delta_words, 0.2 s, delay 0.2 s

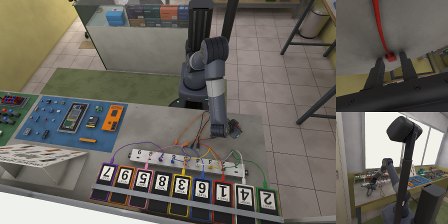R 300 893 459, 57 71 42, -60 0 80, 31. Base. Camera 908, -7 84 54, 100 8 0

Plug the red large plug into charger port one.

R right 0 tipaway 0 close 31
